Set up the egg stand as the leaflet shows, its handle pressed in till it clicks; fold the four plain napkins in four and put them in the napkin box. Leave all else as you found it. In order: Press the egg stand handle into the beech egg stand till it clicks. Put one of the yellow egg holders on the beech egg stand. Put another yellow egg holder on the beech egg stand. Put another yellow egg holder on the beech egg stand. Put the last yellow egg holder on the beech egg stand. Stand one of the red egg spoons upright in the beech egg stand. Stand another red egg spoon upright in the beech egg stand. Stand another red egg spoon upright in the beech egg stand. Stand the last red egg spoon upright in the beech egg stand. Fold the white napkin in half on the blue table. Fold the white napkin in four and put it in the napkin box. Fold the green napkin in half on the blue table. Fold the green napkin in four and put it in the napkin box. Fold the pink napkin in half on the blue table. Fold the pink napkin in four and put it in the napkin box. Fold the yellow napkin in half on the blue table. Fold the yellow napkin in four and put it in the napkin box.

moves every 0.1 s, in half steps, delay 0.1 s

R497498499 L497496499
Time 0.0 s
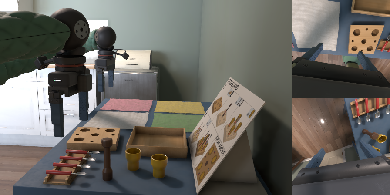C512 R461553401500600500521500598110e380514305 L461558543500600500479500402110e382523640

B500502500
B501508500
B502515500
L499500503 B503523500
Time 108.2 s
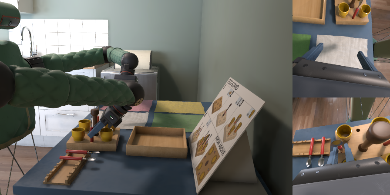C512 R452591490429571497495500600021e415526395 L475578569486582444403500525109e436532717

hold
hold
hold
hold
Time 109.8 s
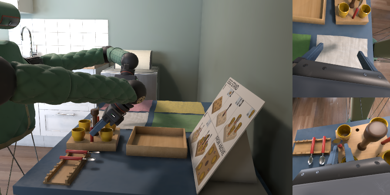C512 R456587491429570497495500600024e416524396 L475578569486582444403500525109e436532717

R538448498495504498500e519456531
R534454495490510499500e514450529
R520468487486518499500e506460519
R508482482479524500500e501474511
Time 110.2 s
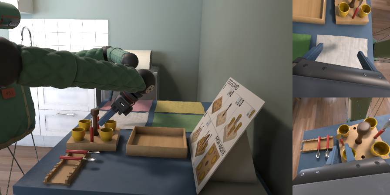C512 R463578490429571497503507600024e417513400 L475578569486582444403500525109e436532717

R501490481477526499500e498482505
R501492481477526499500e498484505
R501492481477526499500e497486504
R501492481477526499503e497486504
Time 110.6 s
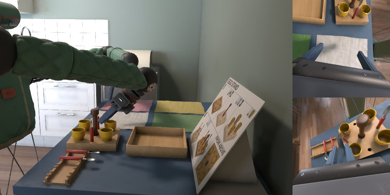C512 R464576486429570499522524595024e415508400 L475578568486582444403500525109e436532717

R499492482477528499500e497484504
R499492482477528499500e498482505
R500492479477526499500
R500492479477526499500
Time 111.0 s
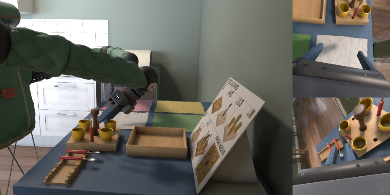C512 R464575481429571501542542581027e412503400 L475578569486582444403500525109e436531717

R501492481477526499500
R501494481477526499500
R500494484477526499500e500482509
R499496485477526499500e501482511
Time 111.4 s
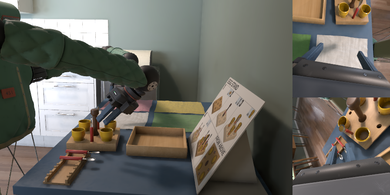C512 R465574478430571502557554562027e410499400 L475578569486582444403500525109e436531717

R496498484476526502500e502482512
R496500484476526502500e504486511
R497500486475526500500
R497500486475526500500
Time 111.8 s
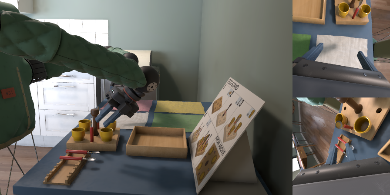C512 R465575475429571503565563542027e408494401 L475578569486582444403500525109e436531717

R497500486476524502500
R497500486476524502500
R497500486475526500500e506484515
R495500487475526500500e504482516
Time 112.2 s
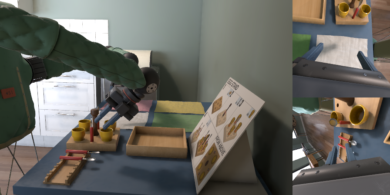C512 R464575472429571503570570513027e407490402 L475578569486582444403500525109e436532717

R495502487475526500500
R497502486476524502500e505506502
R496500484476526502500e507520492
R496502484476526502500e504512495
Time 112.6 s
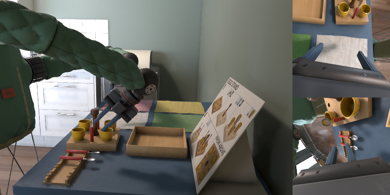C512 R464576470429570504570571490027e405489402 L475578569486582444403500525109e436532717

R497502486475526500500e506500506
R496500489475524500500e505506502
R495500487476524502500e505518493
R496502484476526502500e507514496
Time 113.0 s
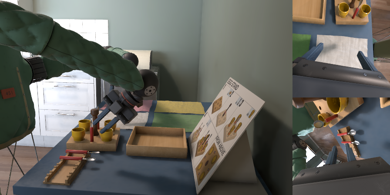C512 R464577467429570504564566461027e404489400 L475578569486582444403500525109e436532717

R497502486476526502500e506502503
R497500486475526500500e504508500
R495502487475526500500e505520493
R494504485476524502500e506516494
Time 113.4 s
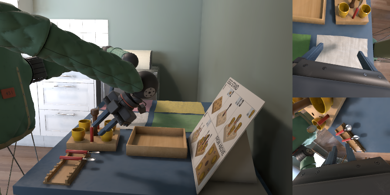C512 R463577464430571505555559440027e402490399 L475578569486582444403500525109e436532717

R493506488476524502500e506516494
R492508489475526500500e504524491
R492508489476526502500e504516495
R489508488476526502500e505504502
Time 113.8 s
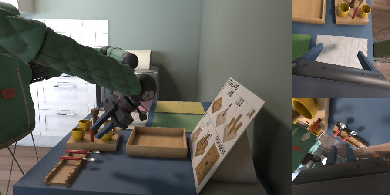C512 R462580462430571505541547422027e401492396 L475578568486582444403500525109e436532717

R490508490476526502500e505510497
R490510490476526502500e504522491
R490512490476526502500e505520493
R489512488476526502500e505520493
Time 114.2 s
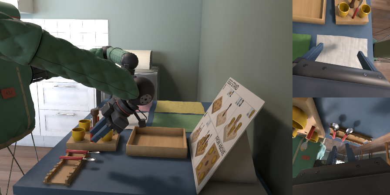C512 R460582460430571506523531408027e400494394 L475578569486582444403500525109e436532717

R489510488476524502500e503524489
R487512489476526502500e503520494
R488510491476526502500e502522492
R489510492476526502500e503526489
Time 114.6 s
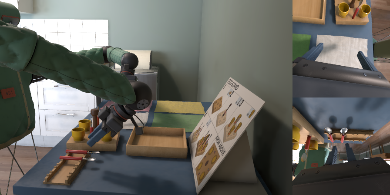C512 R458585458430571507504514401027e398497391 L475578569486582444403500525109e436532717

R484518491479522503500e505522493
R476524493482518501500e502516495
R464534497488512500500e497540481
R458538502e492552473
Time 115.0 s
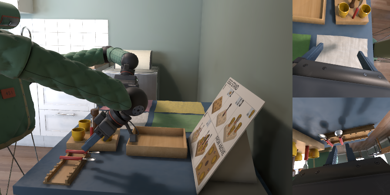C512 R454590457430571507491501400027e395501387 L475578569486582444403500525109e436532717

R462534501
R476520502500500500500
R489508501
hold
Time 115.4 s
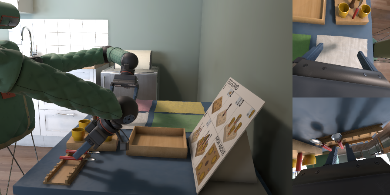C512 R448596457430571507490500400027e393506384 L475578568486582444403500525109e436532717

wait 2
R497498499
R495500498
R493502499
R491504500
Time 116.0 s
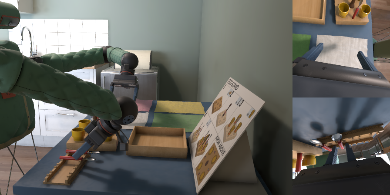C512 R448596457430571507490500400027e393506384 L475578568486582444403500525109e436532717

R491506500
R489506501
R489506501
R491506500
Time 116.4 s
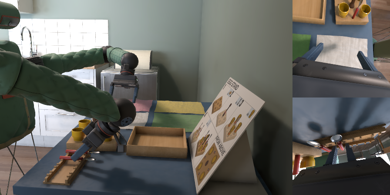C512 R446598457430571507490500400027e392507383 L475578568486582444403500525109e436532717

R490506499
R488506500
R489504501501502502500
R491504500
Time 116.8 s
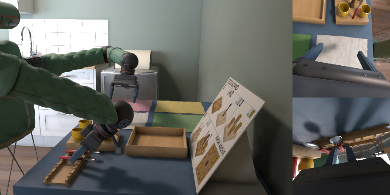C512 R444600457430571507490500400027e392508382 L475578568486582444403500525109e436532717

R493504499500500500500
hold
hold
R497498499500500500492
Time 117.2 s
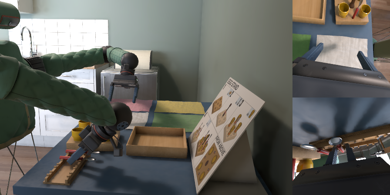C512 R444600458430571507490500401027e392509382 L475578568486582444403500525109e436532717

hold
hold
R500496500500500500492
hold
R497498499500500500495
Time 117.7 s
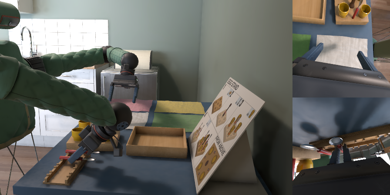C512 R444600458429570507490500401012e392509382 L475578568486582444403500525109e436532717

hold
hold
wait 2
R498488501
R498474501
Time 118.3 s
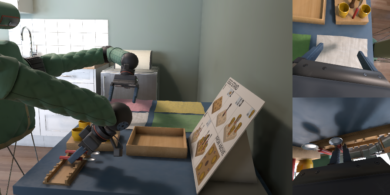C512 R444600458429570507490500401011e391508382 L475578568486582444403500525109e436532717

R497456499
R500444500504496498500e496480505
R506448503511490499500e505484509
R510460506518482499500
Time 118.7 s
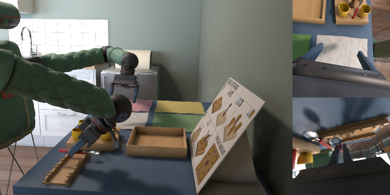C512 R444591458430571507492502400012e389504382 L474578568486582444403500525109e436532717

R513472507522478499500
R516478507524474498500
R516482507524474498500
R516482507524474498500
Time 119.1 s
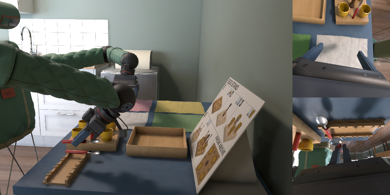C512 R447586459429570507509518402011e391506383 L475578568486582444403500525109e436532717

R515482506526474497500
R515482506525476495500
R516482507523476496500e521510509
R516482507524474498500e526508513
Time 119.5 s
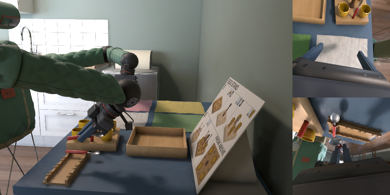C512 R451582461430571506528536411011e393509383 L475578568486582444403500525109e436532717

R514482508524474498500
R514482508524476498500
R516480507524476498500
R516482507526474497500
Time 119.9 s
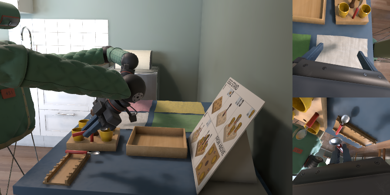C512 R455579463429571506544550425011e396511384 L475578568486582444403500525109e436532717

R514482508526474497500
R514482508524474498500
R515482510524474498500e527510515
R513486511524474498500e524508514
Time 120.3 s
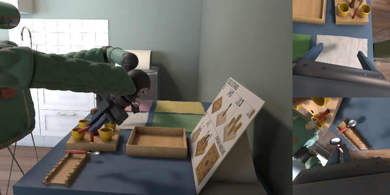C512 R459575465430571505558561446011e399513386 L475578568486582444403500525109e436532717

R510488515526474497500e527498520
R511490519526474497500e526488522
R510490522524474498500e529494523
R509492520524474498500e528508519
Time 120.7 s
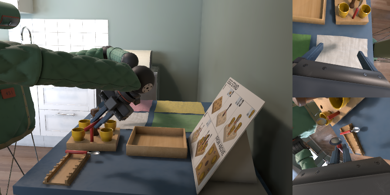C512 R461573468430571505567568471011e403511389 L475578568486582444403500525109e436532717

R509492520524474498500e528500521
R509492520525474500500e528488526
R509492520525476500500e529498523
R509492520524476498500e528512519
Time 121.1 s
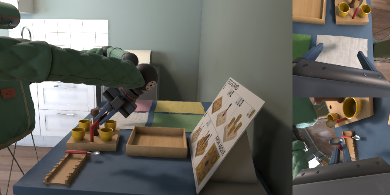C512 R464572474429570504570571500011e407509392 L475578569486582444403500525109e436532717

R509494520526474497500e529502523
R511494519524474498500e525490525
R511490519524474498500e527498524
R509492520524474498500e527512520
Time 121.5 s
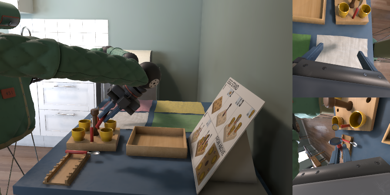C512 R467571478429571503569568523011e410508396 L475578569486582444403500525109e436532717

R509492520525474500500e526504522
R509492520525474500500e526492527
R510492522524474498500e528498526
R509492520524476498500e526514518
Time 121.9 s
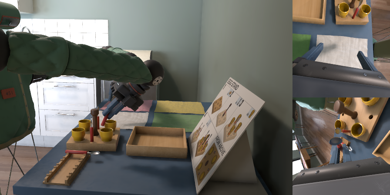C512 R469569482429570502562561549011e414507400 L475578568486582444403500525109e436532717

R508492518524476498500e522504520
R509494520524474498500e524492528
R510494522524474498500e526500527
R508494523527474499500e527518520
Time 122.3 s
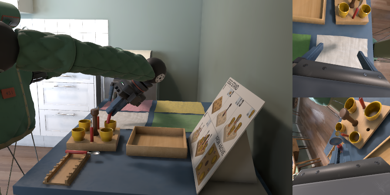C512 R472568487430571502552550570011e418506404 L475578568486582444403500525109e436532717

R503496526527476499500
R499500528527474499500
R494504531524476498500
R491506534524476498500
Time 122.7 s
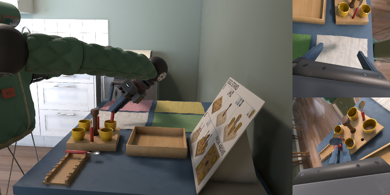C512 R473568493430571502537534587011e421511405 L475578568486582444403500525109e436531717

R491506537527476499500e525530516
R491506537527476499500
R490506540527476499500
R491510537526476497500
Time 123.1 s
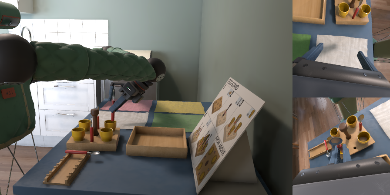C512 R471570501430571503520516597011e425517407 L475578569486582444403500525109e436531717

R492520532522480499500
R493534524518484499500e522536515
R493550513511490499500e517536511
R496558505e516540509
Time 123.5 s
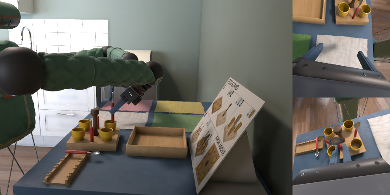C512 R470576508430571504507501600011e428523409 L475578569486582444403500525109e436532717

R497546499e513534507
R499530498e511522508
R497514499
hold
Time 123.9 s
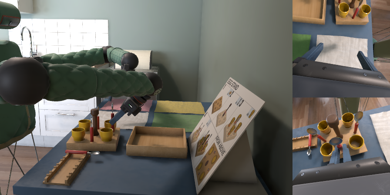C512 R470586508430571504506500600011e429527409 L475578568486582444403500525109e436531717

hold
R499496498
hold
hold
hold
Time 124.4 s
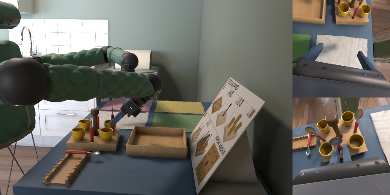C512 R470586508430572504506500600011e429527409 L475578569486582444403500525109e436531717

R499498498
R499500498
R499504498
R499506498
R499506498
R497506499
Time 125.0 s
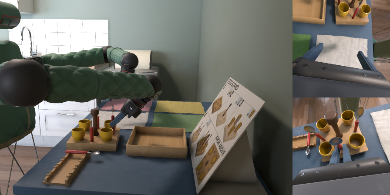C512 R470587508430572504506500600011e429528409 L475578569486582444403500525109e436531717

R496506497
R496506497
R497506499
R497506499
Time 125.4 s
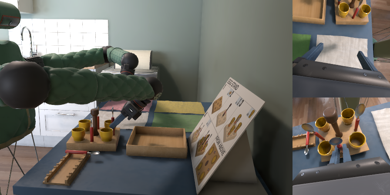C512 R470589508430572504506500600011e429529409 L475578569486582444403500525109e436531717

R499506498
R499506498
R497506499
R497506499
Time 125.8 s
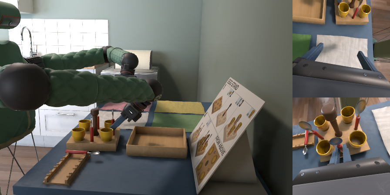C512 R470591508430572504506500600011e430531409 L475578569486582444403500525109e436531717

R497506499
R497506499
R497504499
R499502498
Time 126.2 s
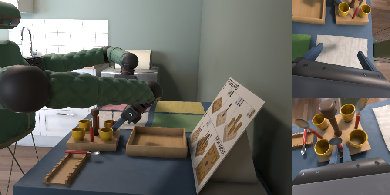C512 R470593508430572504506500600011e430532409 L475578569486582444403500525109e436531717

R499500498
hold
hold
R497498499500500500510
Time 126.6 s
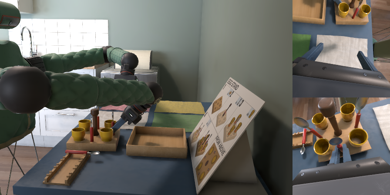C512 R470593508430571504506500600011e430532409 L475578569486582444403500525109e436531717

R497498499500500500509
hold
hold
hold
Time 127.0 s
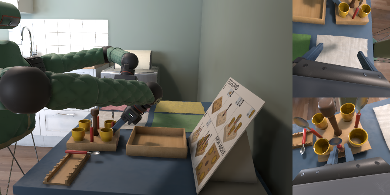C512 R470593508430571504506500600020e430532409 L475578569486582444403500525109e436531717

hold
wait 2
R504490498e508498511
R512480498e510492515
R526464497e512488518
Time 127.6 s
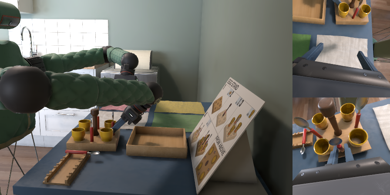C512 R471592508430571504506500600020e430530410 L475578569486582444403500525109e436532717

R535452497e514484522
R537448493496504500500
R532452487491510500503
R519464480484516500500
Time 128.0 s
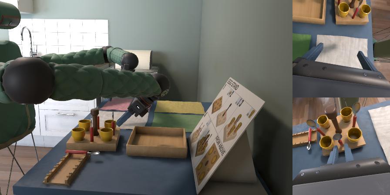C512 R479583507430571504508503600020e432525413 L475578569486582444403500525109e436531717

R508478477479520500500
R499486478476522502500
R498488476476524502500e497478504
R498488476476524502500e494476501
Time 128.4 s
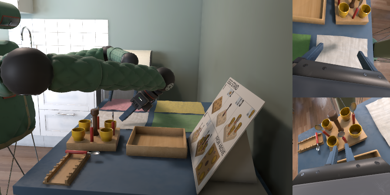C512 R481579503430571503523518596023e430519412 L475578568486582444403500525109e436531717

R497488474476526502500e496480502
R497490474476524502503
R497488474475524500504
R498490476475524500500
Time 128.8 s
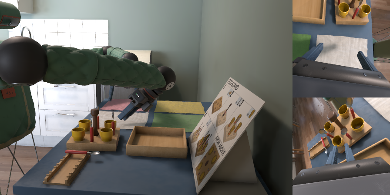C512 R481577497430571503540535585027e427514411 L475578569486582444403500525109e436531717

R498488476476524502500
R496490477476524502500e499482507
R496490477476524502500e498478508
R495492478475526500500
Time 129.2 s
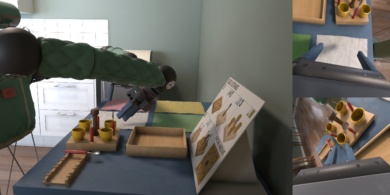C512 R481575492429571503553550568027e424508410 L475578569486582444403500525109e436532717

R492494482475524500500
R493496483476524502500
R491500484476524502500
R491500484476526502500
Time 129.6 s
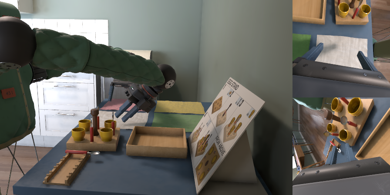C512 R480575489429570503563562547027e422504410 L475578569486582444403500525109e436532717

R490500485478526501500e499484507
R489500483475524500500
R489498483475524500500
R491500484476526502500
